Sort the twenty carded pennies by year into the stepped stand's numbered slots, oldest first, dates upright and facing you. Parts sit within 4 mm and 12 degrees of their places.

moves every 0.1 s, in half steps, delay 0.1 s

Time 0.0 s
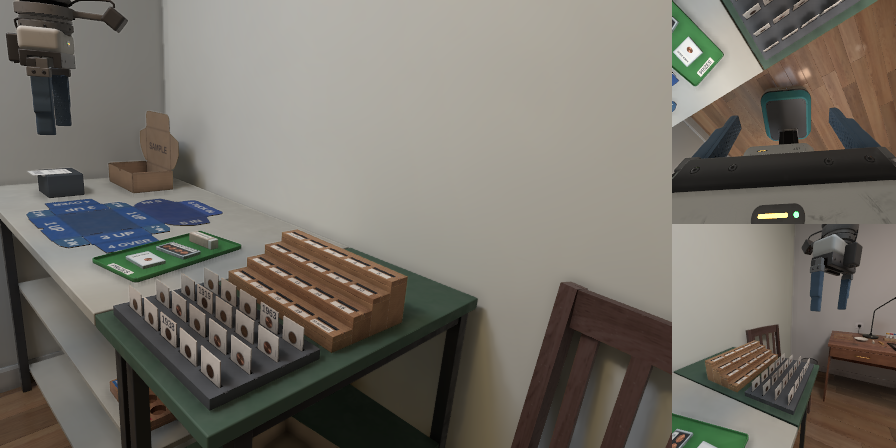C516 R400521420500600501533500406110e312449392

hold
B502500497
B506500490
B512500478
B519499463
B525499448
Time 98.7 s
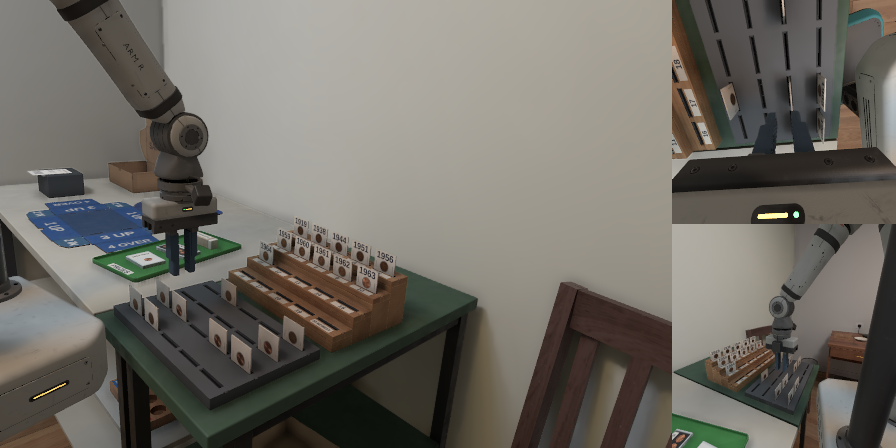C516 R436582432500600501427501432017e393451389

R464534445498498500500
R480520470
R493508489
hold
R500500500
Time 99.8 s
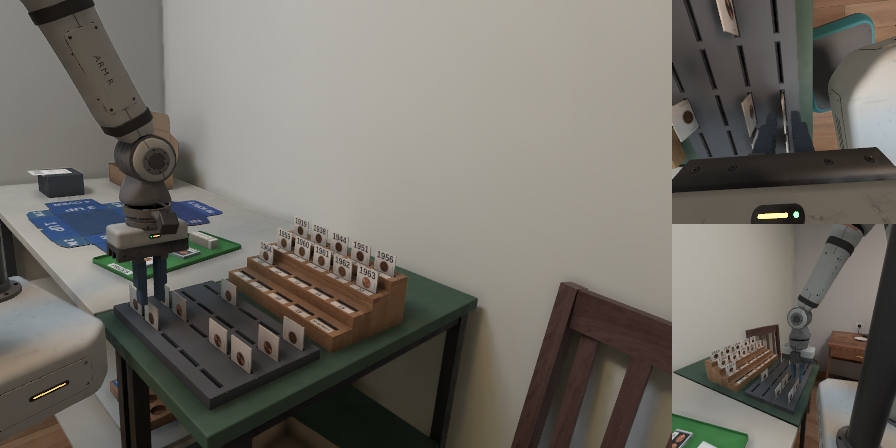C516 R430589424500600500428500431017e395451390

R502526501
R500516500500500500495
R498508500
R500502500500500500495
R500500500500500500496
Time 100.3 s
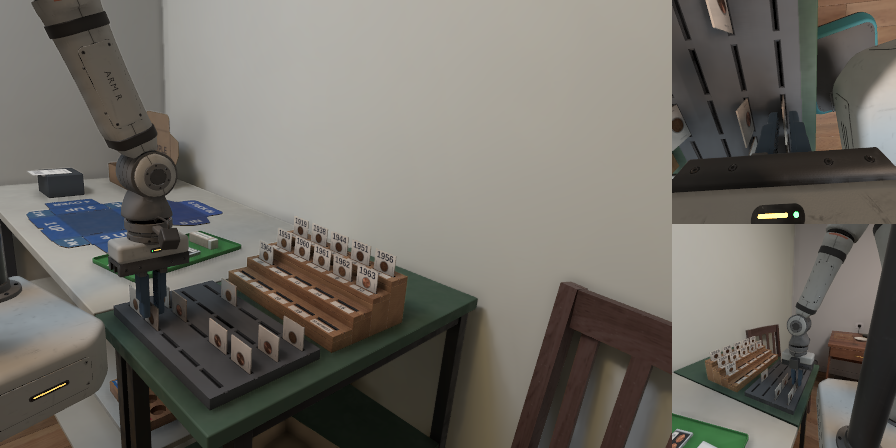C516 R430594424500600500428500431012e398453393

hold
R500500500500500500497
R500500500
hold
R500498500
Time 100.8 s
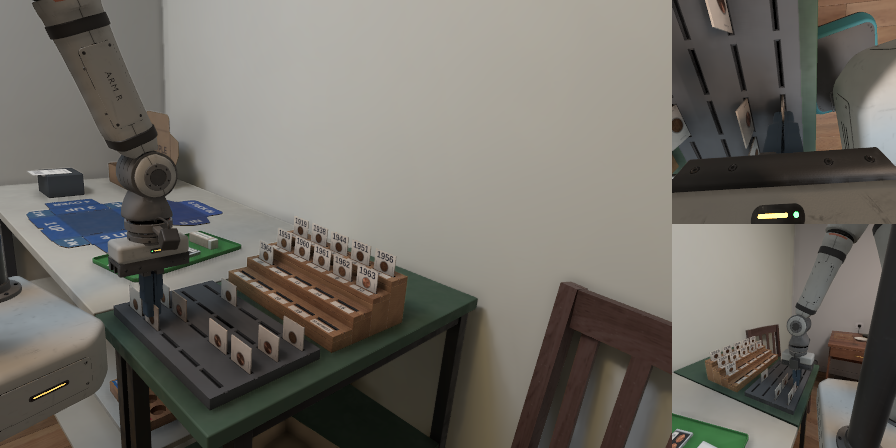C516 R430594424500600500428500431001e398453393

R500492500
R500480500
R503460503500492500500
R511440510500480500500
R524436523500454500500
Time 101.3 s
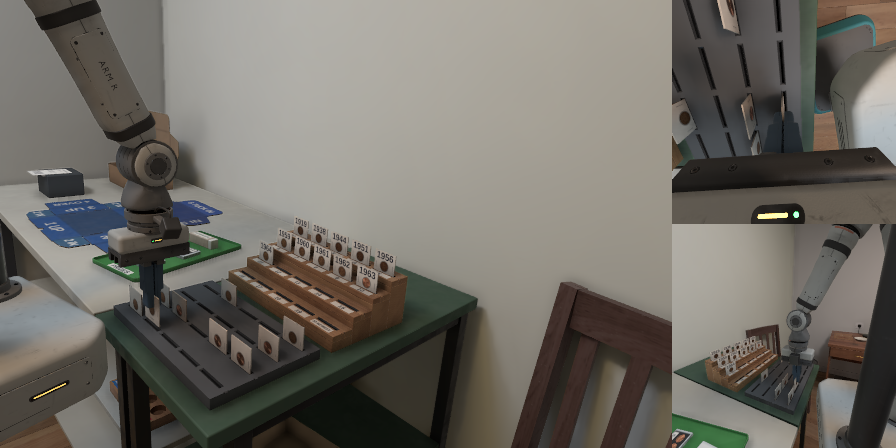C516 R431586425500600500432500427001e393451388

R538446536500426502500
R552468551500406502500
R558486558500396500500
R561496561500390500500
R561498561500388500500
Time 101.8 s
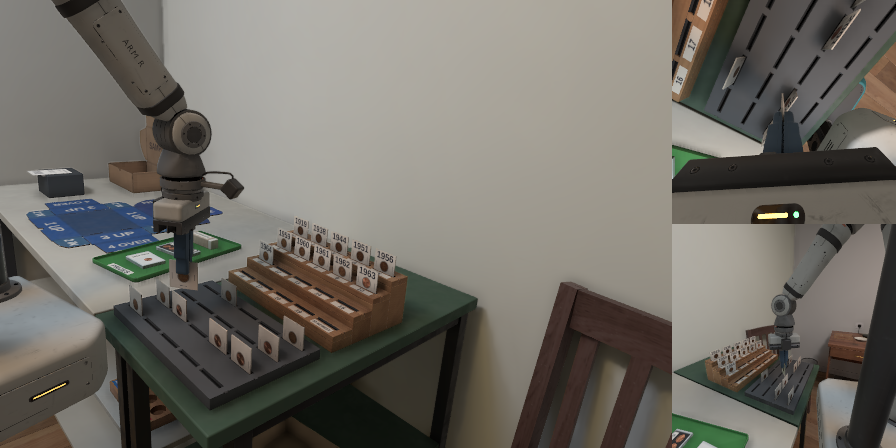C516 R444579437500600500505500400001e397452392

R563500561500390500500
R562500559500390500500
R560500559500390500500
R561500561500390500500
R561500563500388500500
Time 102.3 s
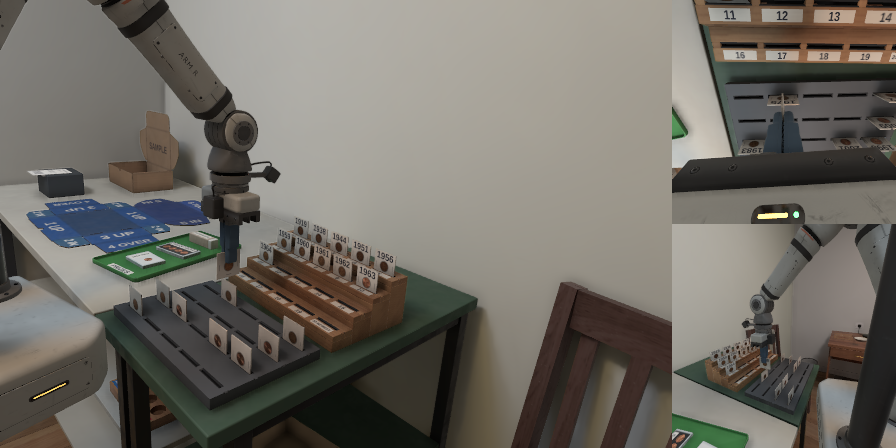C516 R459579453500600499585500448001e408459403

R561500561502388500500
R560500559502390501500
R560500557500392502500
R555506556500398500500
R547512548502408500500
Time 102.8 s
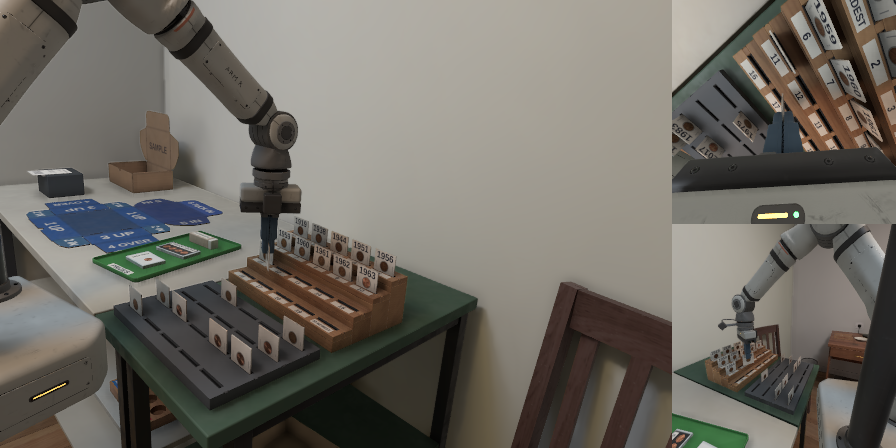C516 R475579468499600499592501540001e419469414

R531512532502436500500
R516508517500464500500
R506504507500486498500
hold
R500500498502500500500
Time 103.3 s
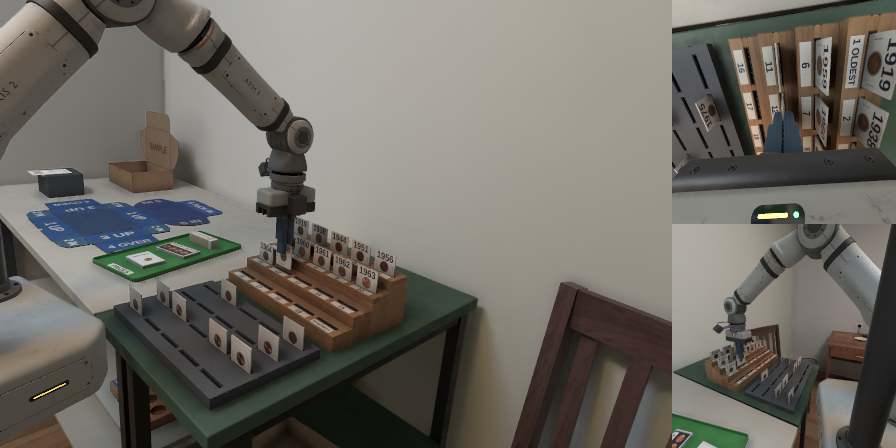C516 R479581472500600499575500567001e422473417

hold
hold
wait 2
R501504498
R501508498
R501514498
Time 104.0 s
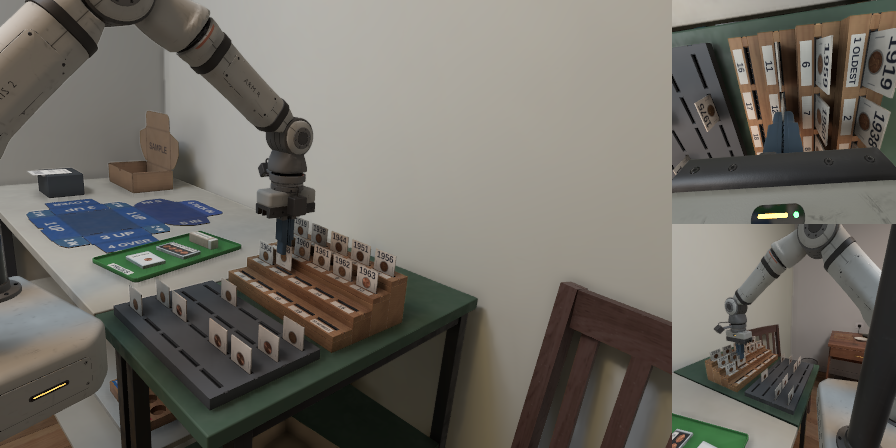C516 R479582472500600500575500566001e423473417

R500518498
R500518500
R500514500
R500508500
R500504500
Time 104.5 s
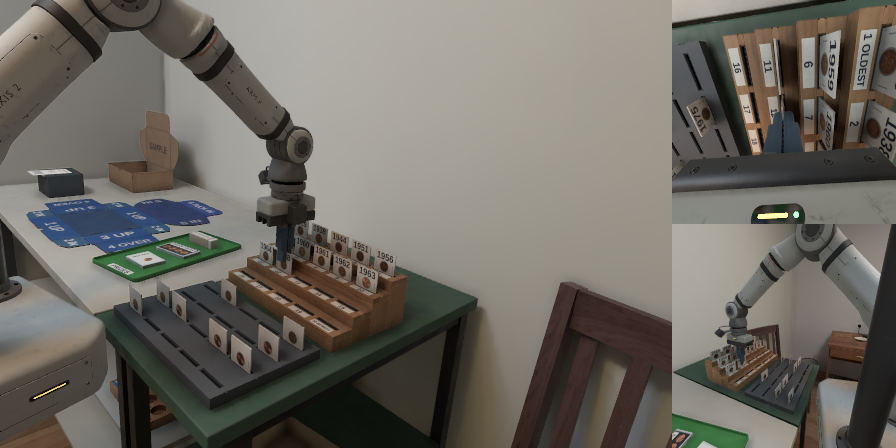C516 R479586472500600500575500566001e424474418

R500502500
hold
hold
R500502500500500500517
hold
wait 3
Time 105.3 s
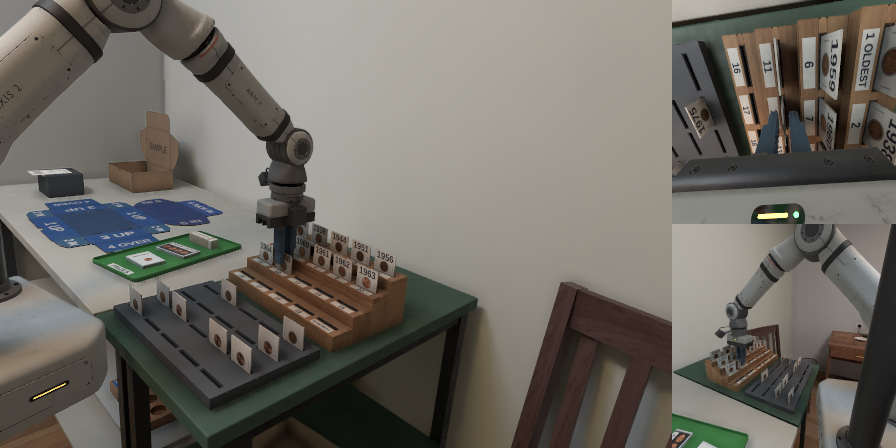C516 R479586472500600500575500566018e424474418

hold
R500496500
R500488500
R500476500
R498464499
R488464493
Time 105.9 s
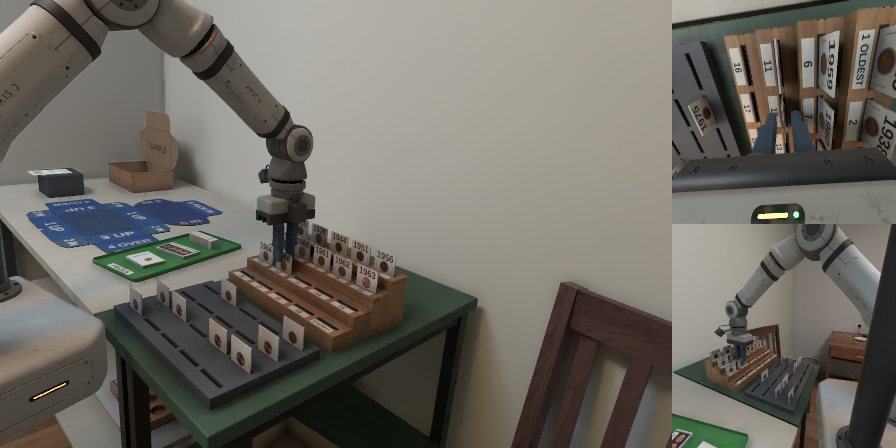C516 R479583472500600500575500566018e422472417

R469476483
R444490466
R418496450498498500500
R398498439
R389500435500498500500
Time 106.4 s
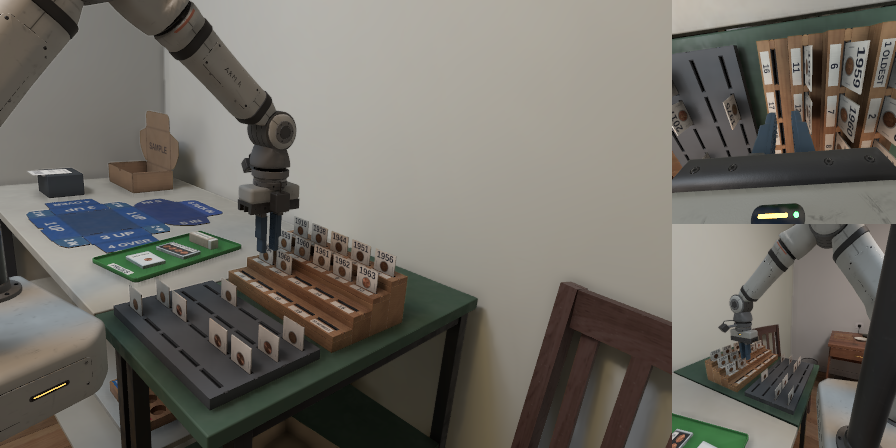C516 R466579464500600500574500567018e412463409

R389500435500498500500
R389500435500498500500
R388504433
R388510433499498502500
R396522437499498502500
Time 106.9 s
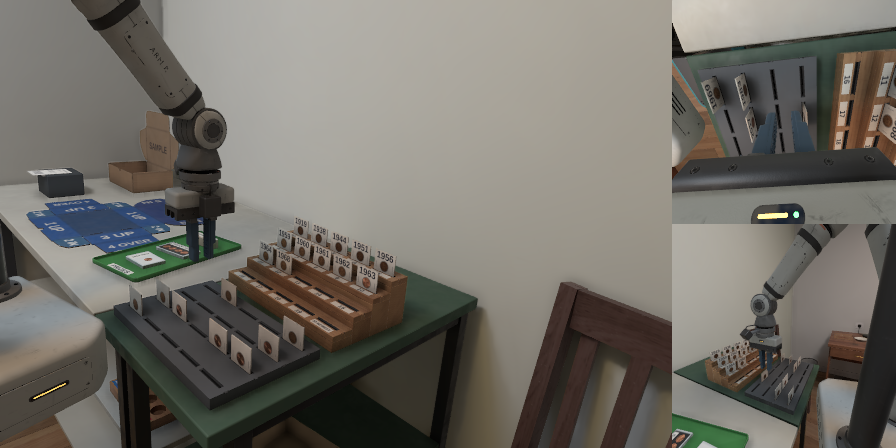C516 R438579447501600500573499568018e395452395

R406534445
R427538456500498500500
R456528474
R481514488
hold
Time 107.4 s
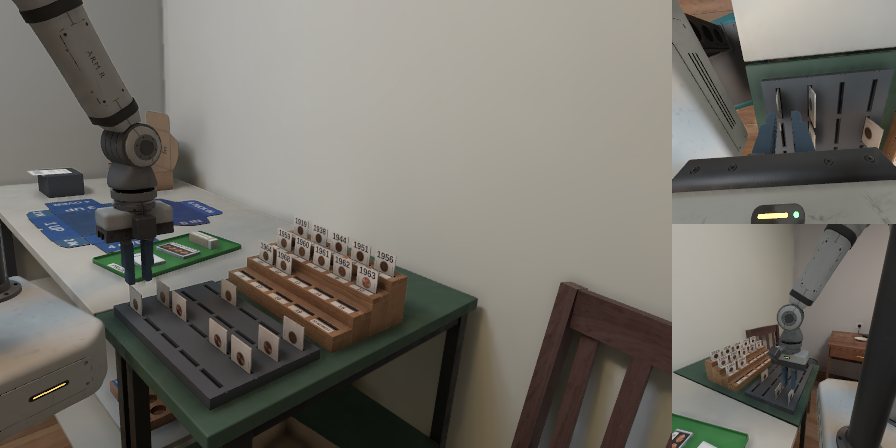C516 R419586436501600500572499569018e389451392

hold
R500500500
hold
R500506500
R500514498
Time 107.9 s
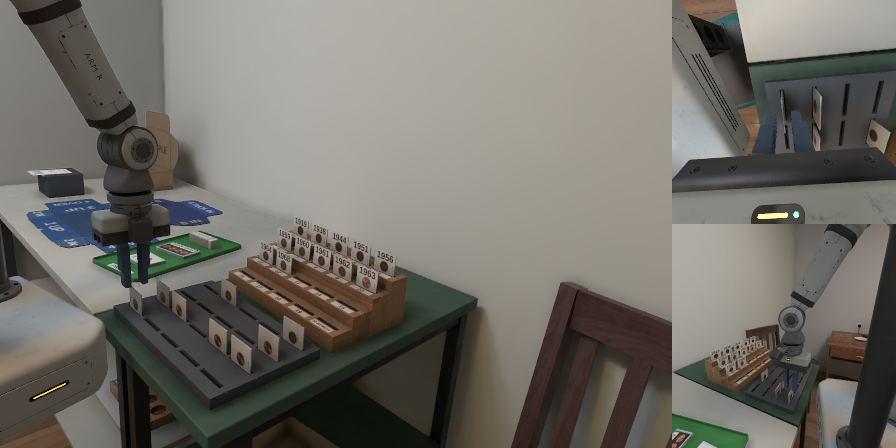C516 R419587436500600500572500569018e389451393

R500524498
R501530498
R500530498
R500522498
R500512500500500500495
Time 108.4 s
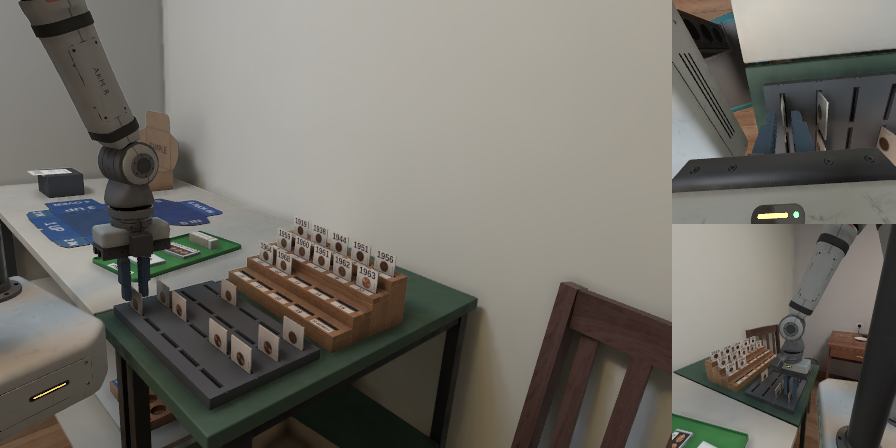C516 R419594436500600500572500569018e393453398

hold
hold
hold
R500500500500500500496
hold
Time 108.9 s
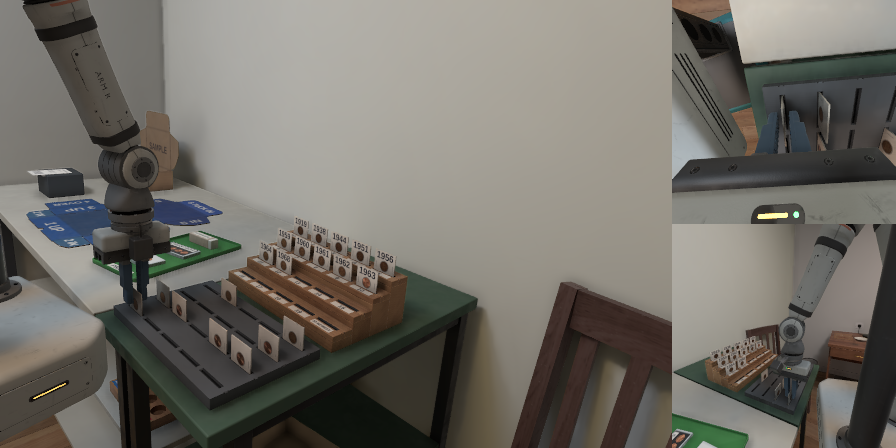C516 R419594436500600500572500569008e394453399

R500500500500500500497
hold
R500500500500500500497
hold
R500494500
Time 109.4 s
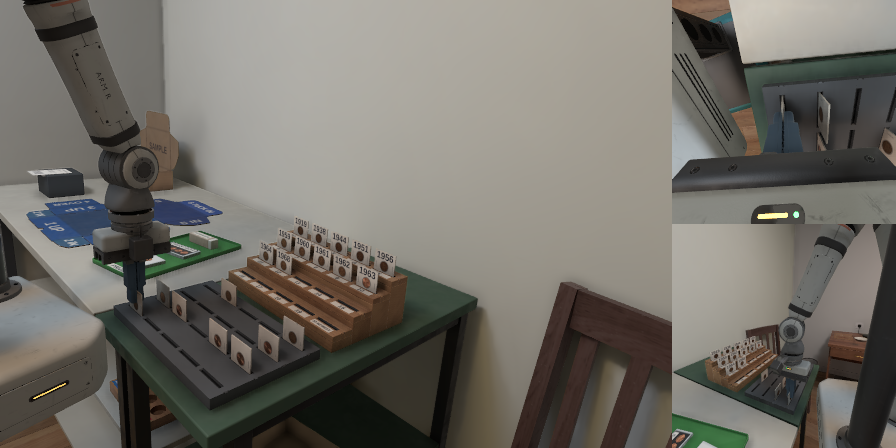C516 R419594436500600500572500569000e394453399

R500486500
R502470500500504500500
R507450502500512500500
R522438507500532500500
R545438516500562500500
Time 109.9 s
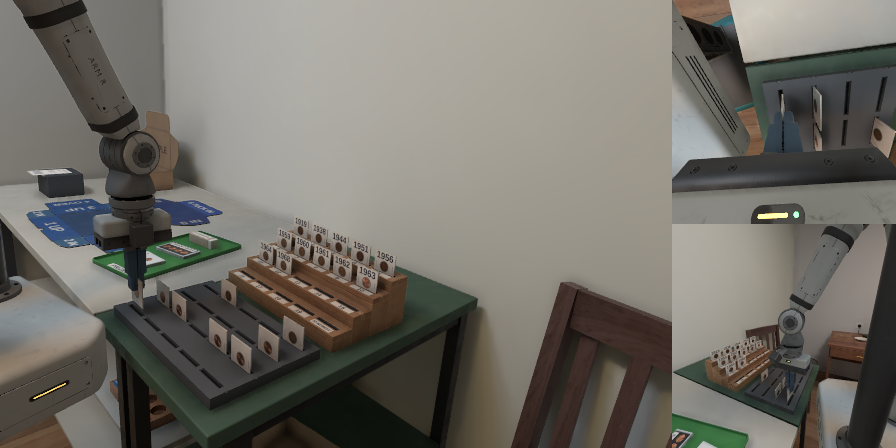C516 R421585436500600500579500561000e389451391

R567454522500588500500
R581474529500604500500
R588492530500610500500
R590500531500612500500
R590500529500612498500
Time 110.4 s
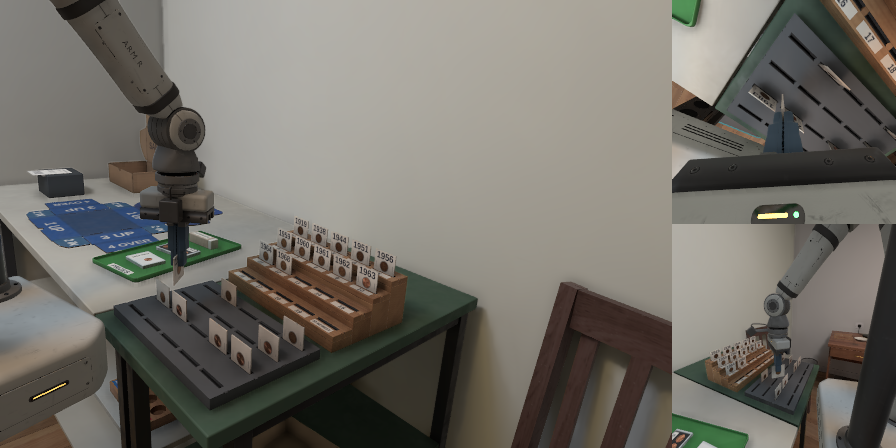C516 R441579443499600500598501478000e397453395

R590500529500612498500
R588500530500612498500
R588500532500614500500
R590500531500614498500
R590500529500614498500
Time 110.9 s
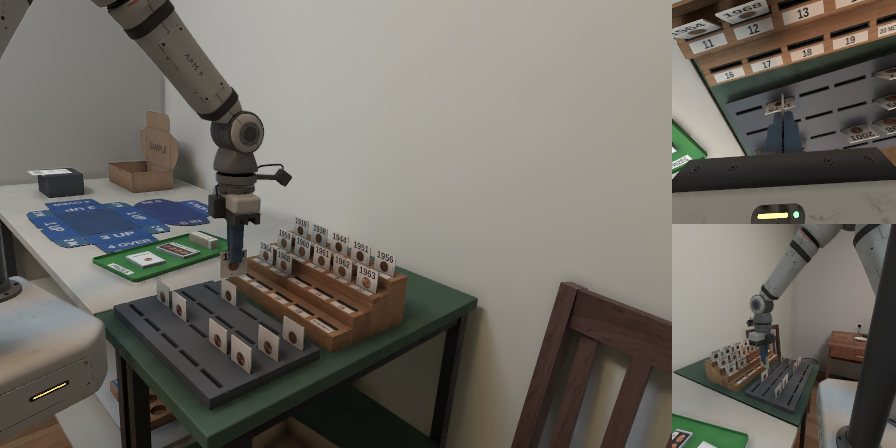C516 R464579451500600500535500406000e410460403

R590500529500612498500
R588500530500612498500
R583502529500608498500
R577508526500600498500
R559512520501580498500
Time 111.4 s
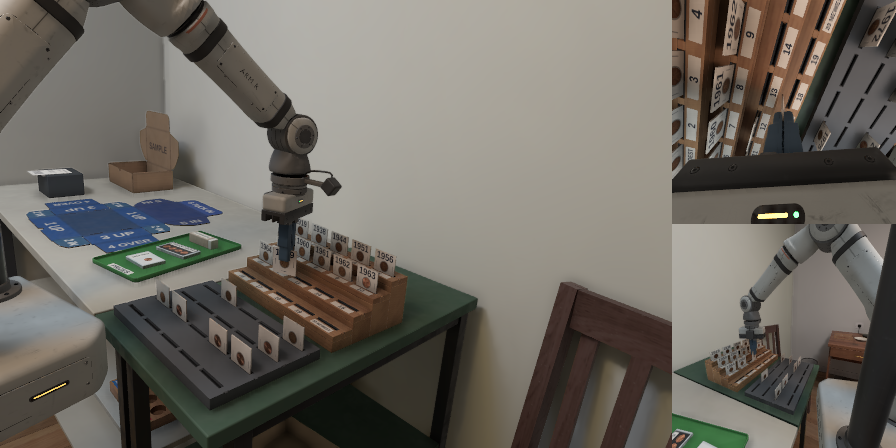C516 R485579458500600499444499417000e424469410

R536512512502550500500
R516506504502526500500
R504502501
hold
hold
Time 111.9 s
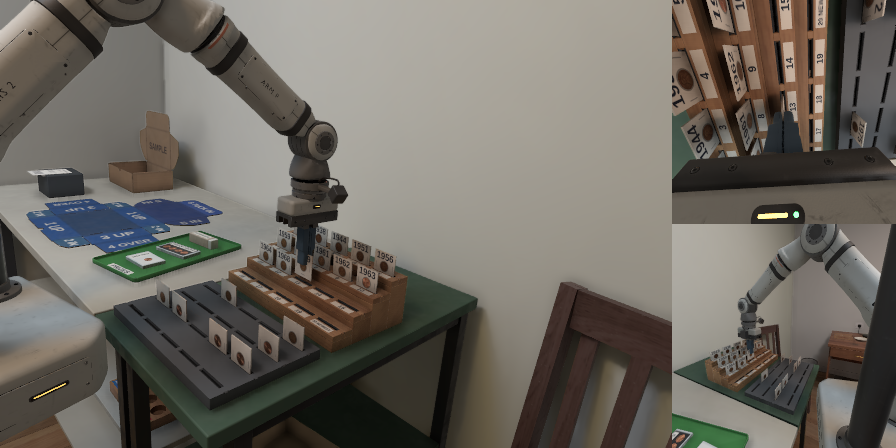C516 R490581460500600500425500434000e427473411

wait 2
R500504500
R502508500
R502514500
R500516500
R498516500
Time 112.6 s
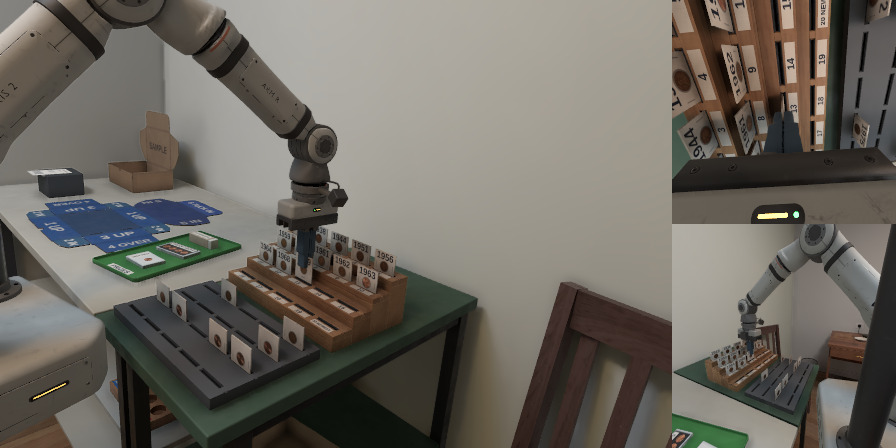C516 R490584460500600500425500434000e428474412

R500514500
R500510500
R500506500
hold
hold
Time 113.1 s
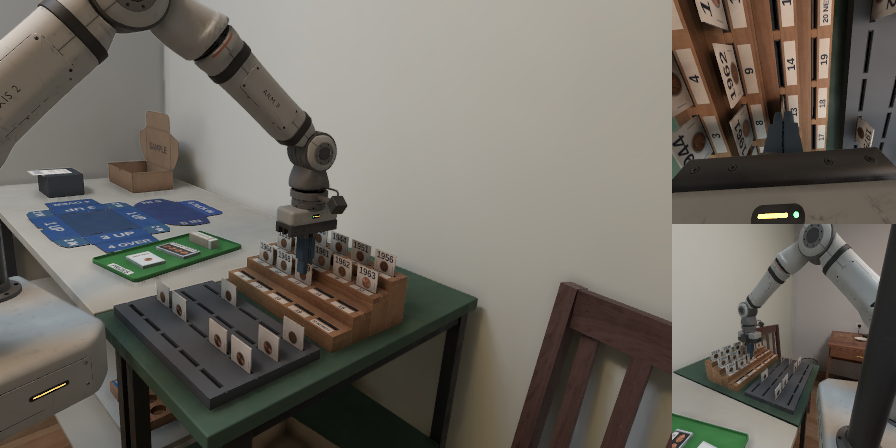C516 R490586460500600500425500434000e429474412

hold
hold
R500500500500500500517
hold
hold
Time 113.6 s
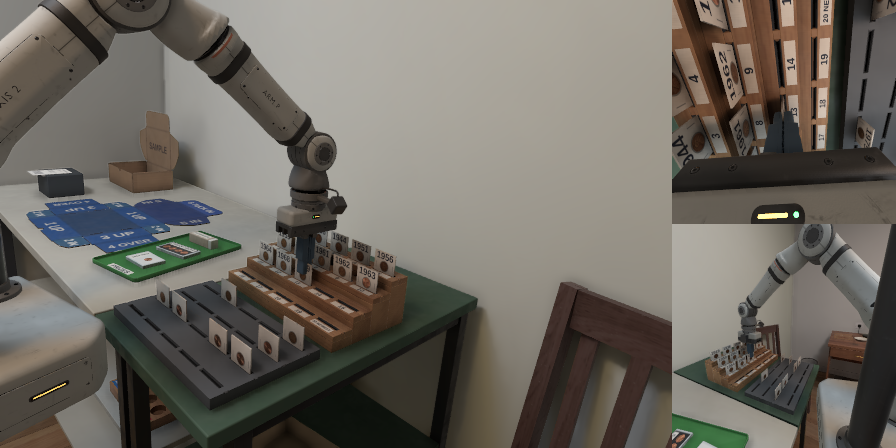C516 R490586460500600500425500434008e429474412

hold
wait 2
R500496500
R500488500
R500476498
R500464498
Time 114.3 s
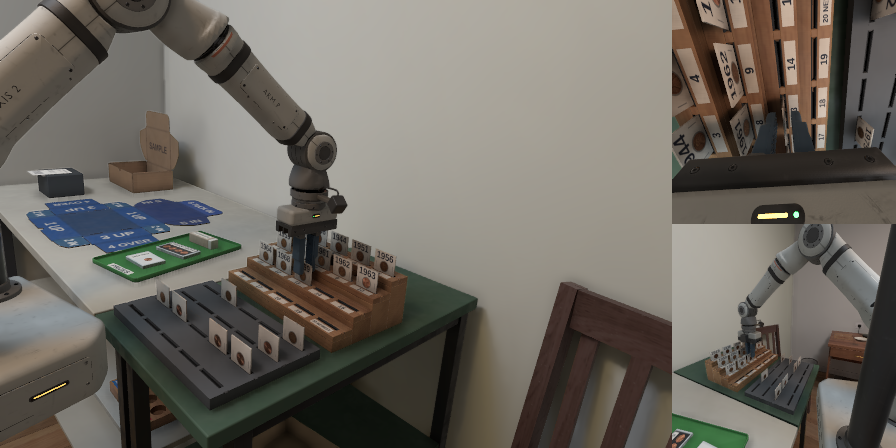C516 R490585460500600500425500434017e428474412

R500464485
R500476465
R498488435500498500500
R497496404500496500500
R497502381
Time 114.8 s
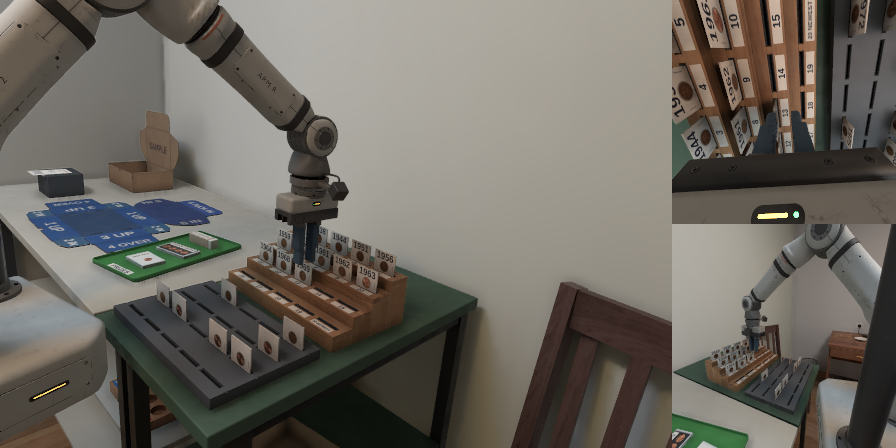C516 R490578450500600500426500433017e425468404

R499510370498498500500
R498522377498498500500
R497536389498496500500
R498538416
R500528449
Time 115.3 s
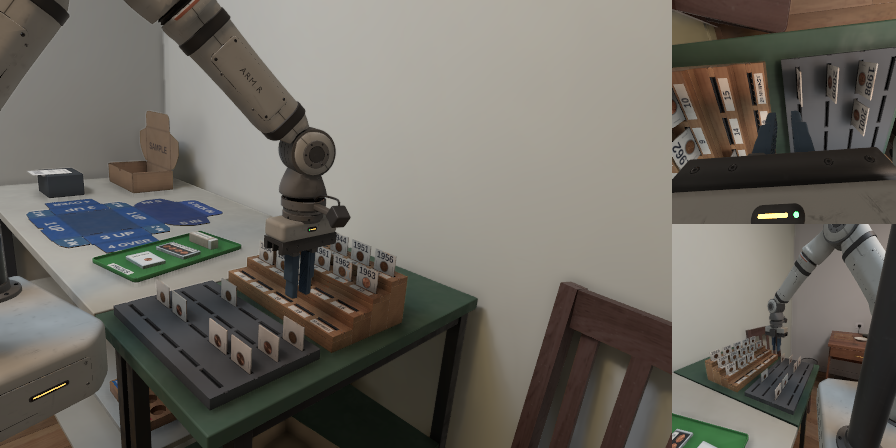C516 R490584420500600500428500431017e425464392

R499514478
hold
R500500498
hold
hold
hold
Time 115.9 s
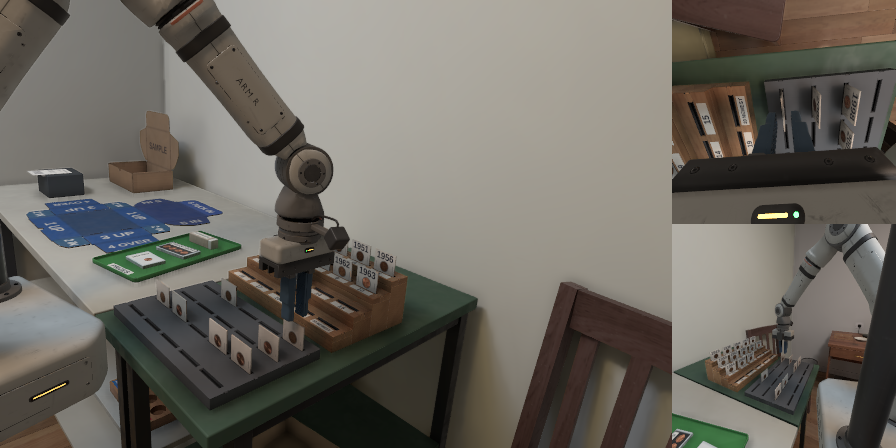C516 R489587415500600499428499431017e426464391

R502510501
R503520503
R503530503
R500532502
R500528500
R500518500502500500495
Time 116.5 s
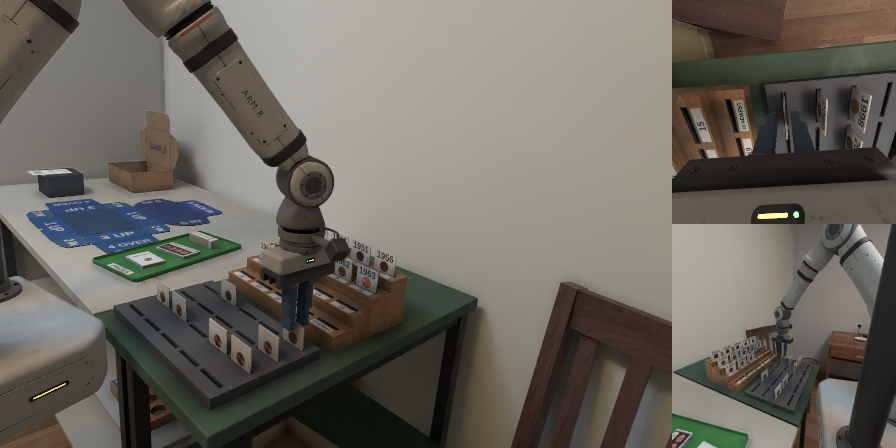C516 R490593416500600499428499431017e430467392

R500508500
hold
R500500500500500500496
R500500500500500500496
R500500500500500500497
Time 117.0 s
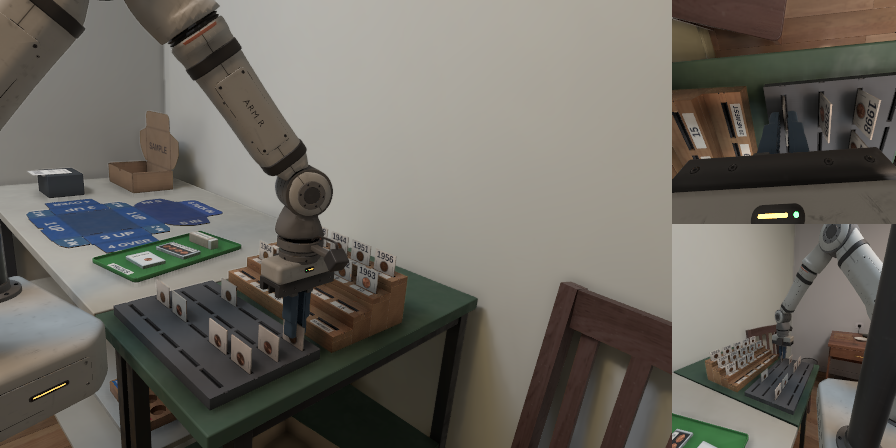C516 R490594416500600500428500431007e430467392

hold
R500498500500500500497
hold
R500492500
R500482500
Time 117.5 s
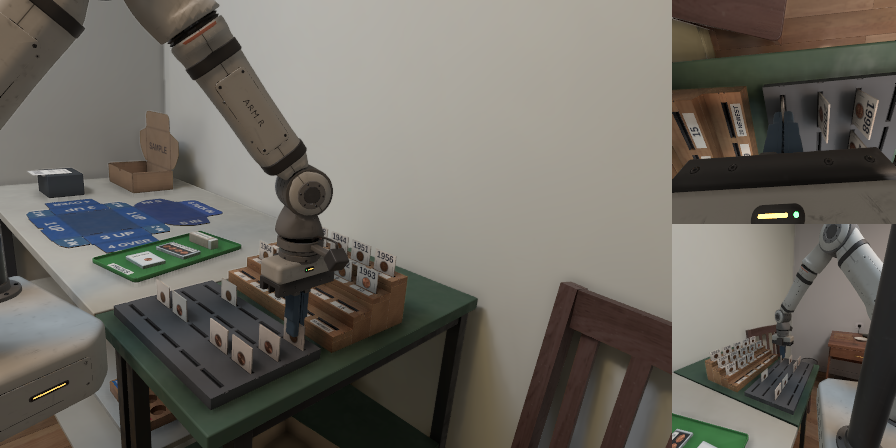C516 R490594416500600500428500431000e430467392

R500460502500492500500
R501442506500480500500
R504442516500454500500
R508454525500426500500
R511476534500404500500
